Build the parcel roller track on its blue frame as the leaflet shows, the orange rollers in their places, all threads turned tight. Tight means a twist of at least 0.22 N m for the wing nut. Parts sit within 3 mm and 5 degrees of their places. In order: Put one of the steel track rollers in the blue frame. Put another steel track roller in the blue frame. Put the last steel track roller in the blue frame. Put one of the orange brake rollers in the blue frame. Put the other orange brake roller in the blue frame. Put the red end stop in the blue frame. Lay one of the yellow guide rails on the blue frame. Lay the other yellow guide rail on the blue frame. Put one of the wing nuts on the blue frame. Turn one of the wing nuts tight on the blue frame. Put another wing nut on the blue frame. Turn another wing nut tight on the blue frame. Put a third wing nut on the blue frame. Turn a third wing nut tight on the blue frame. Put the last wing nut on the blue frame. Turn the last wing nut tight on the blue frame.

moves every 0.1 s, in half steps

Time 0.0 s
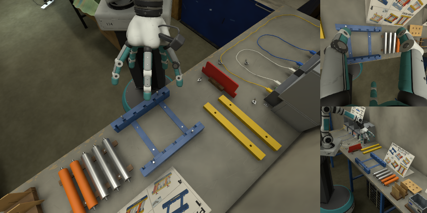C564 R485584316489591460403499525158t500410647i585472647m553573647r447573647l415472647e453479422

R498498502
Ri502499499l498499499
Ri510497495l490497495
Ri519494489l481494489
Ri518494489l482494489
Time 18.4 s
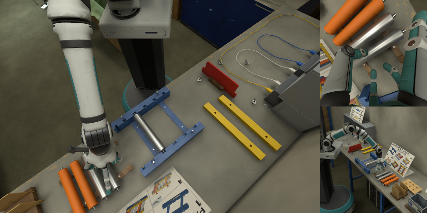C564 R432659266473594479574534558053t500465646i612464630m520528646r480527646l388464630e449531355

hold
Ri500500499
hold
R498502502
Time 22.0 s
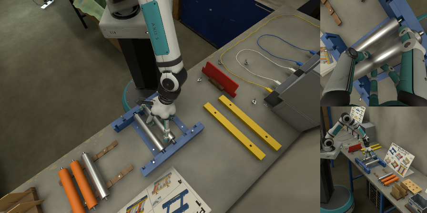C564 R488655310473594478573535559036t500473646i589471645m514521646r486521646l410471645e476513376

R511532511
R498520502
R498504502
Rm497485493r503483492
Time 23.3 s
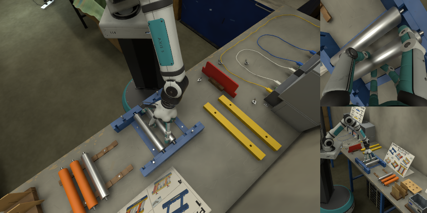C564 R488664310471594481574534558036t500473646i589471645m514521646r486521646l410470645e480520371

R500514502
R500506502
hold
hold
hold
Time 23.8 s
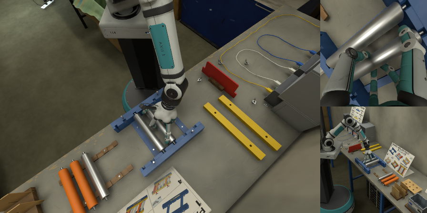C564 R488667310472594481574534558036t500473646i589470645m514521646r486521646l411470645e480521370

hold
R498498502t500510496m499493497r502492497
R498496502t500500499m500499500r500499500l500500501
R500494504t500499500m501500500r499500500l500501500
R500494504m501500500r499500500l501500500
Rt500500499m501500500r499500500l499500499
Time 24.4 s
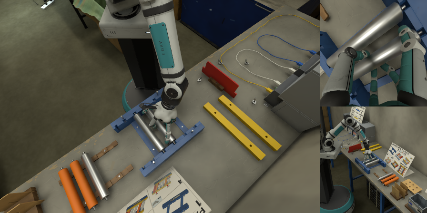C564 R488666310471594481574534558040t500471647i589470645m515522646r485523646l411470645e480521370

Rt500499499m501501499r499501499l499500500
Rt500496499i502500499m504504499r496504499l498500499
Rt500494500i512497494m505505500r495505500l489497494
Rt500496501i513496492l487496492
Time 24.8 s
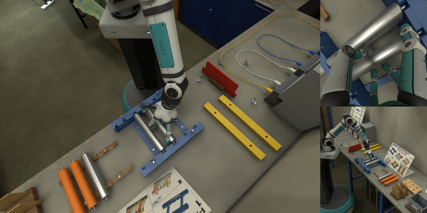C564 R488666310471594481574534558050t500466646i596469642m519526646r481526646l405469642e480521370

R500492502i513496492l487496492
R506472506i512496491m501501501l488496491
R507450509i510497493l490497492
R494440498i508498494
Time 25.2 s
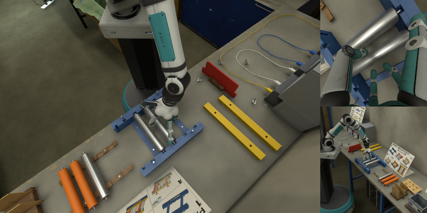C564 R489659311472594480574535558053t500465647i610464632m520528647r480528646l391464632e480517374

R472442478i504499496l496499496
R441460456500500498500
R422480440i502499498l498500499
R414492436498500500500
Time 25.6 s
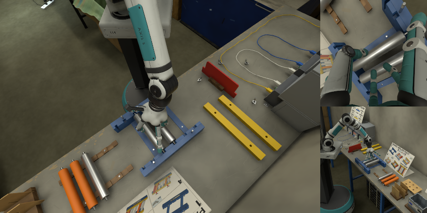C564 R476652300473594481574534558053t500465647i610464632m520528647r480528646l387463629e472514374

R414496438
R414496438i501499498
R414496436
R414496436
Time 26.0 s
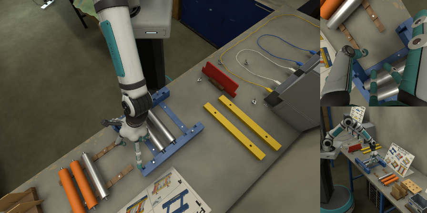C564 R458652286472594480574534558053t500465647i612463629m520528647r480528646l387464629e463517367

R414498436498498500500
R414498436i501500500
R414498438
R414498438498500500500
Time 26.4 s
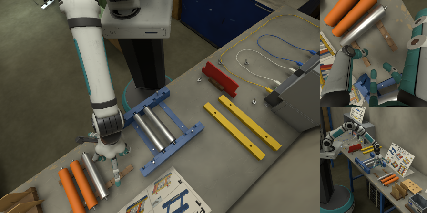C564 R439652272473594480574534559053t500465647i614463628m520528647r480528646l387464629e453523361

R416502438
R420508438
R430516447
R452526466
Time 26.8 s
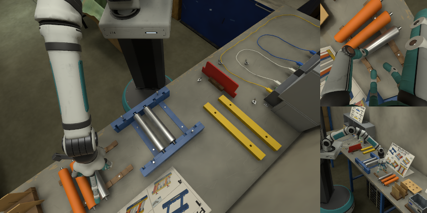C564 R423655259473594480574534559053t500465647i613463629m520528647r480528646l387464629e445533354

R477530484
R492518497
hold
hold
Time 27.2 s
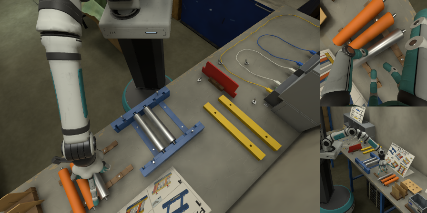C564 R422659258473594479574534558053t500465647i613463629m520528647r480528646l387464629e444537352

R494520496
R487544489
R485556489
R485550489
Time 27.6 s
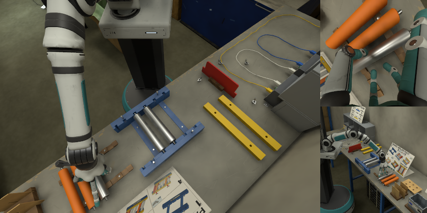C564 R419668255473594480574534559053t500465647i613463629m520528647r480528646l387464629e443544349

R489540491498500500500
R490528495t500502500m499498500r500499501
R494514500t500505500m497496500r502497501
R496504500t500508500m495493500r505494500
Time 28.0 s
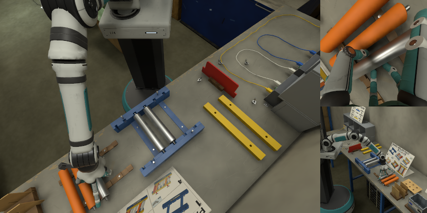C564 R418674254473594479574534558048t500468647i613463629m519525647r481526647l387464629e442550346

Rt500510500m493491500r506492500
Rt500511500m493491500r507491500
Rt500503498m498497498r501497498l501500500
Rt500510493i497501503m495491493r505492494l503501503
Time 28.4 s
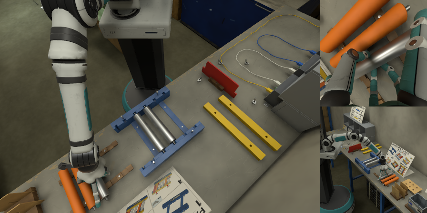C564 R418674254473594479574534558039t500472648i613463629m515522648r485522648l388464630e442550346

R498496502t500518489i494502505m492486490r508487491l506502505
R498474502t500519489i493503506r508487492l506502505
R500446504t500519490i494502505m493486493r507486493l506502505
R509422509i494502505m494485493l506502505
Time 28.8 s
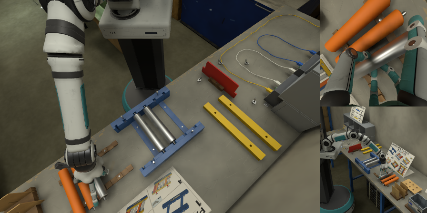C564 R418667254473594479574534558036t500474646i606466635m514522646r486522646l394466635e442547348

R521412520i494502505r506486493l506502505
R543422537i494502504l506502504
R566444553r505485493l506502504
R580466564
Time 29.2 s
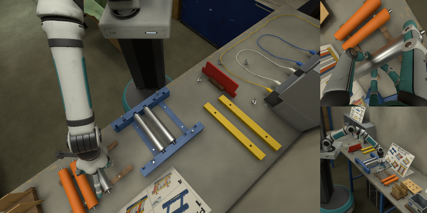C564 R429653263473594478574535558036t500474646i599468640m514522646r486522646l401468641e446532355

R583480568i496501503m495484493l505501503
R585490570i494502503
R583494570i496501502
R583496570i500500499m496484492r505485493l502501501
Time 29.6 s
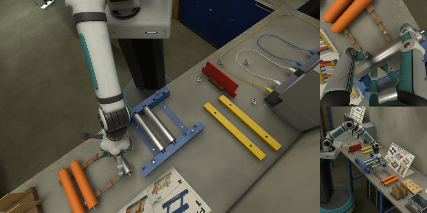C564 R448652278473594478574535558036t500474646i594469643m514521646r486522646l405469643e455521362

R583496568i498501501m496483492r504485493l502501501
R583496570i496501502
R583496570l502501501
R583498570
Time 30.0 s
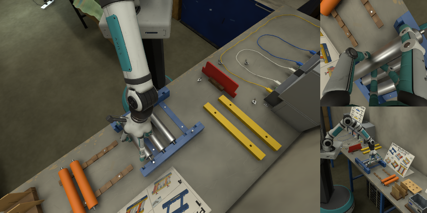C564 R466652292473594478574535558036t500473646i591470644m514521646r486522646l407470644e464516369

R583498570i498501501m497483492r503484493
R583496570
R583496570l502500500
R583498570
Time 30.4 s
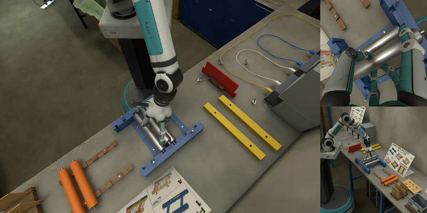C564 R485652307473594478574535558036t500473646i590470645m514521646r486521646l410471645e474512376

R583498568l502500501
R583498568
R583500570
R581506568m498482493
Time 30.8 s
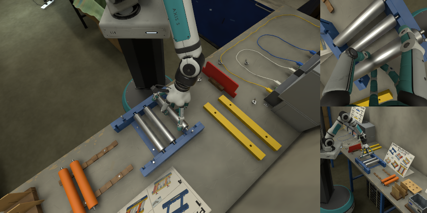C564 R504652322473594478574535558036t500473646i590470645m514521646r486521646l410471645e483511383

R572514559
R543526537r502484494
R515534515
R500524504
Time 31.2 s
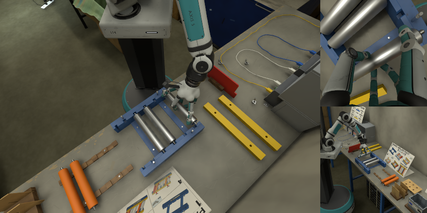C564 R512659329473594479574535558036t500473646i590471645m514521646r486521646l411471645e490515384

R496506502
Rm499482492
hold
hold
hold
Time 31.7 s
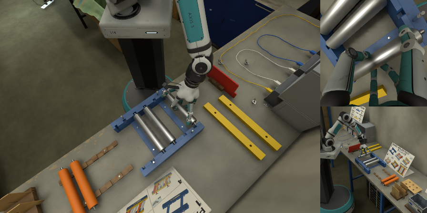C564 R512659329473594479574534558036t500473646i590470645m514521646r486521646l411470645e491515384

R500498500502500502500
R500504498504500502500i499501500m500482492r501484494
R500512500504502502500
R498516502
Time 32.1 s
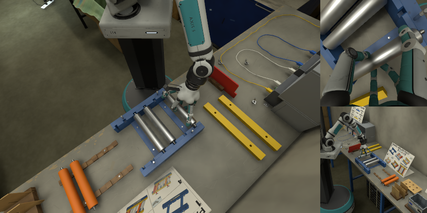C564 R512662328471594481574534558036t500473646i590470645m515521646r485521646l411470645e492517382

R498516502
R498514502
R498514502
R498514502
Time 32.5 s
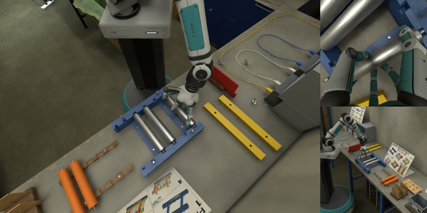C564 R512666328471594481574534558036t500473646i590470644m515521646r485521646l411470645e493520380

Rr500484494
R500498502
hold
Rm501482493l500501500
R498498502t500515493m497488495r503491496
Rt500505498m500495499r500496499l500501500
R500496502t500499500i500501500m501500500r499500500l500499500
R500494502i500499500m501500500r499500500l500499500
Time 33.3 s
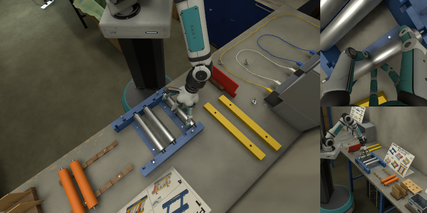C564 R512667328471594481574534558038t500472646i589471645m515522647r485522646l411470645e494521380

Ri501500500m501500500r499500500
Rt500500499i501500500m501500499r499500499l500501500
Rt500497499i500501500m502502499r498502499
Rt500494500i507498496m505506500r495506500l492498496
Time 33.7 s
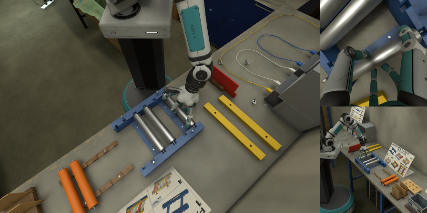C564 R512666328471594481574534558043t500469646i590471644m516523646r484523646l411470645e494521380

Ri513496492m505506500r495506500l487496492
R500494504t500497501i516495490m503504501r497504501l486496491
R506476506t500500501i514495490m501501500l487497491
R507456509i510497492l489497491
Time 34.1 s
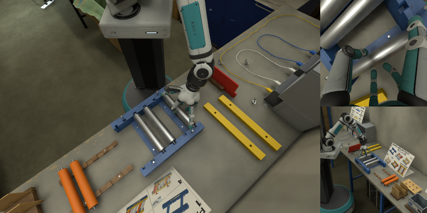C564 R513663329471594481574534558054t500465647i607465634m520528647r480528647l394466635e493519381

R496442500i507498495l491497493
R479440484
R451456462i502499498
R426476444
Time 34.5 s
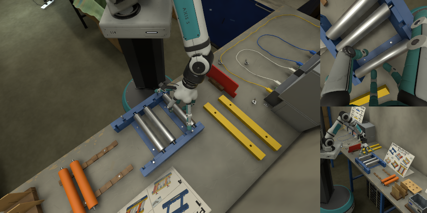C564 R506653323471594481574534558053t500466647i612464630m520528646r480528647l387463629e487513384

R416490438
R416494438498498500500
R416496438
R416496438498500500500
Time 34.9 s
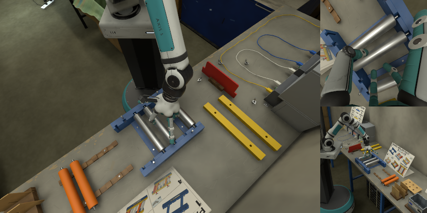C564 R488652309472594481573534559053t500466647i612463629m520528646r480528647l387463629e477513378

R416498438
R416498438
R416498438498500500500
R416498438
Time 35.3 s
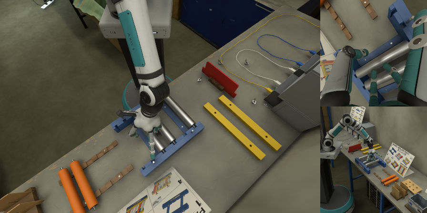C564 R470652295473594481574534559053t500466647i612463629m520528646r480528647l387463629e468515371

R416496438
R414498438
R416498438
R416498440498500500500
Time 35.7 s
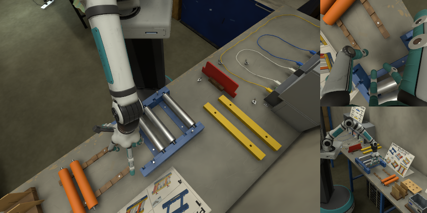C564 R452652281473594480574534559053t500466647i612463629m520528646r480528647l387463629e460520365

R416496438
R416496438
R416498438498500500500
R416498438
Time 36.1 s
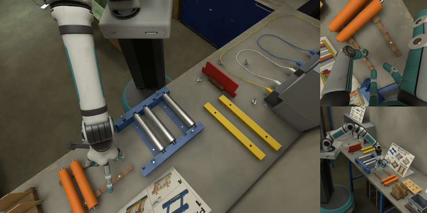C564 R434652266473594480574534559053t500466647i612463629m520528646r480528647l387463629e451526358

R414500438
R416502438
R420508440
R428514447
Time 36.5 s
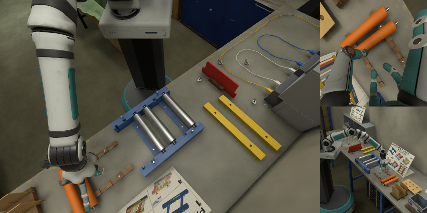C564 R416654253473594480574533559053t500466647i612463629m520528646r480528647l387463629e442538352

R448524464496498500500
R473530484
R490520497
hold
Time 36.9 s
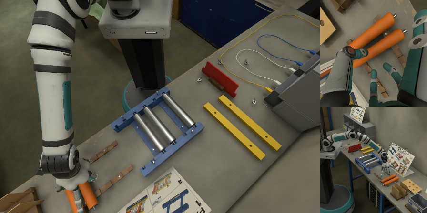C564 R411659249473594478573534559053t500466647i612463629m520528646r480528647l387463629e438545349

hold
hold
R494522496
R487544491
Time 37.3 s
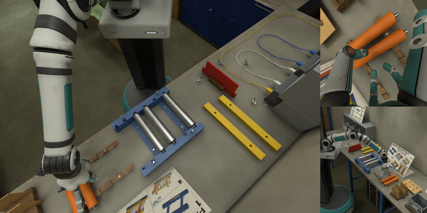C564 R410662248473594478573534559053t500466647i612463629m520528646r480528647l387463629e438547348

R483556491
R485550491
R488540493500500500500
R490528495t500503500m499499500r501498500
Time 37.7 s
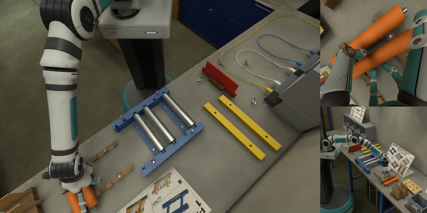C564 R407672246473594479573534559053t500466647i612463629m520528646r480528647l387463629e436558345

R494516500t500506500m497496500r503495500
R496506502t500509500m495493500r505493500
Rt500511500m494491500r506491500
Rt500504500m494491500r507491500
